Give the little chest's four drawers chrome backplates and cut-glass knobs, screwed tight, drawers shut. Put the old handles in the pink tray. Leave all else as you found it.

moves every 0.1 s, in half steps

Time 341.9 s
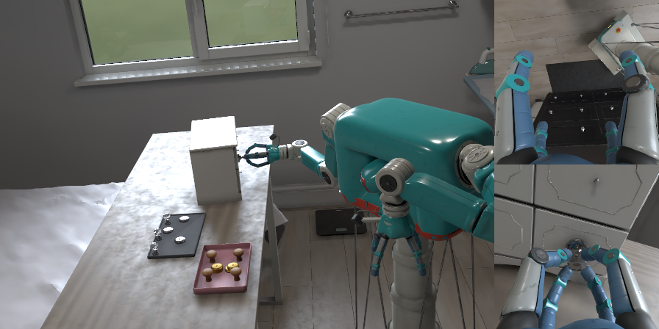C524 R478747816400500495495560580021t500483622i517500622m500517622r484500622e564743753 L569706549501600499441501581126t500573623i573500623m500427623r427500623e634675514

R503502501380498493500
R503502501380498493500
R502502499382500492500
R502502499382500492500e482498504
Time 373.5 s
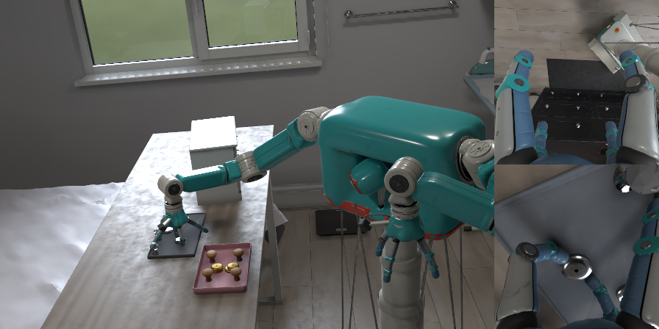C524 R417767691499600500464500593033t500478612i595500610m500524612r404500608e485715723 L570700535502600500431501572126t500573623i573500623m500427623r427500623e636668510

Rt500510492i495500504m500483488r505500504
Rt500511493m500482489r505500504
Rt500512493i495500504m500481489r505500504
R505500503i495500504r505500504
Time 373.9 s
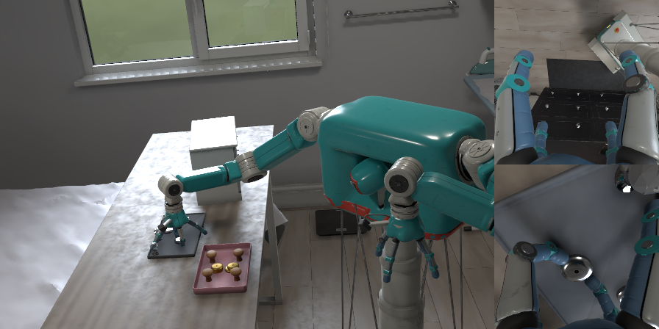C524 R417767691499600500463500593033t500478610i593500611m500524610r409500612e485716723 L570700535502600500431501572126t500573623i573500623m500427623r427500623e636668510

R505496503r506500504
R505490503i495500504r506500504
R505482503t500513493i495500504r506500504
R503472503t500513492i495500504r506500503
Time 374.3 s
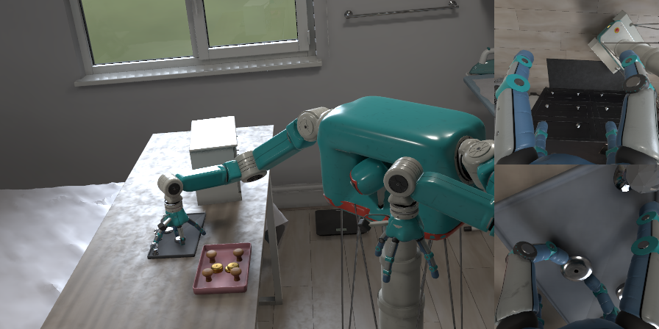C524 R417765692500600500464500593033t500478611i589500614m500523610r415500617e485715723 L570700535502600500431501572126t500573623i573500623m500427623r427500623e636668510

R503462501i494500504r506500503
R504448501r506500503
R504440501
R503448503i496500502r504500502
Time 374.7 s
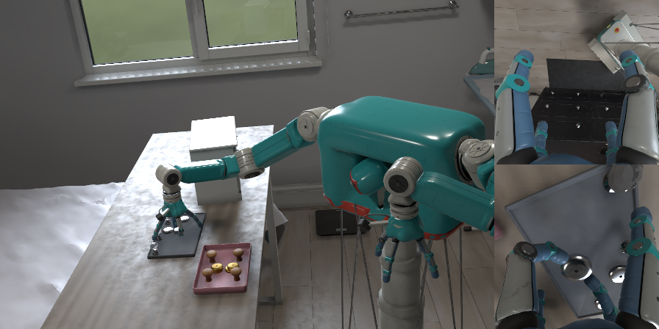C524 R417757692500600500464500593032t500478611i584500618m500523610r421500620e484712725 L570699535502600500431501572126t500573623i573500623m500427623r427500623e636668510

R503464501
R504480501i496500502
Ri496500502
hold
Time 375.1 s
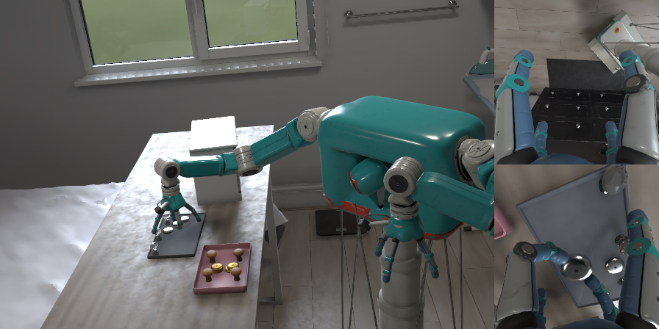C524 R417751692500600500464500593032t500478611i580500620m500523610r424500621e483711725 L570699535502600500431501572126t500573623i573500623m500427623r427500623e636668510

hold
Rt500514491i497500501m500480488
hold
Rt500514490
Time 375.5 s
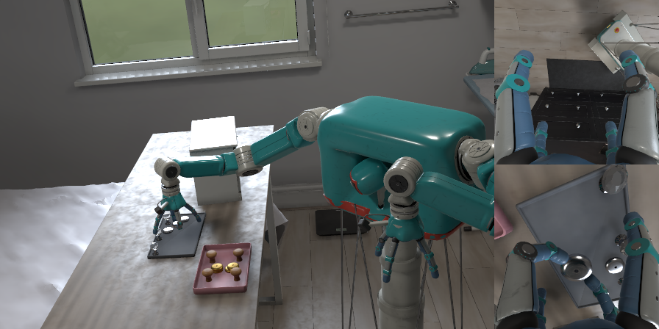C524 R417751692500600500464500593032t500478611i577500621m500523610r424500621e483711725 L570700535502600500431501572126t500573623i573500623m500427623r427500623e636668510

hold
hold
R513490513498504507500
R526480527495508518500
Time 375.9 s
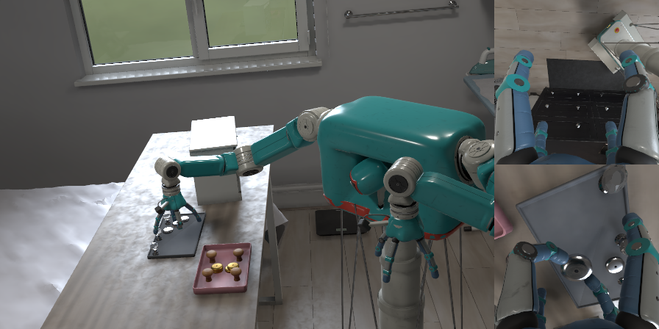C524 R417751692499600500464500593032t500478611i575500622m500523610r424500621e484711727 L570700535502600500431501572126t500573623i573500623m500427623r427500623e636668510

R543464547493514530500e549510560
R556446562487518538500e572514573
R563426570481520540500
R568414573478522541500
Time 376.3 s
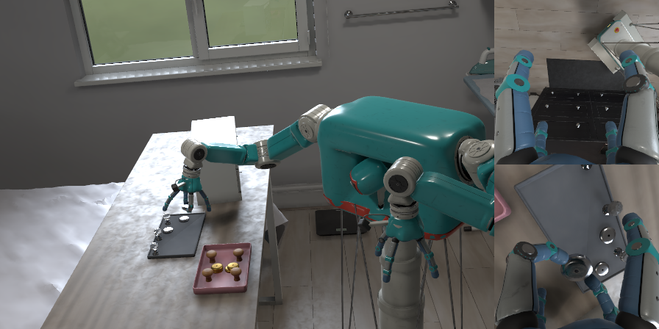C524 R426741702475597494475499597032t500478611i575500622m500524611r424500621e502715744 L570699535502600500431502572126t500573623i573500623m500427623r427500623e635668510

R568408573474524538500
R567406571473522532500
R563406572472520530500
R565408576469520527500
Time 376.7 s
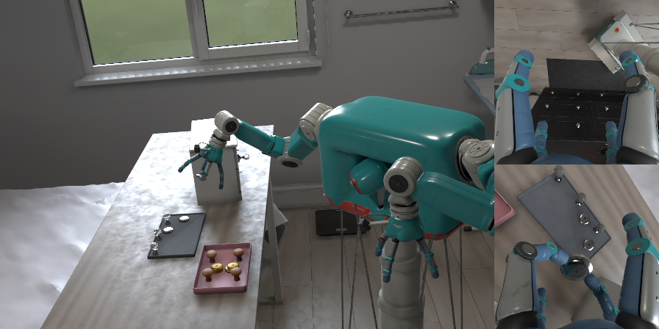C524 R441718720445582483492515599032t500478611i575500622m500524611r424500621e524720752 L570699535502600500431502572126t500573623i573500623m500427623r427500623e635668510

R566414581466522526500
R566420586466522524500
R566428592463522522500
R568438598463522521500
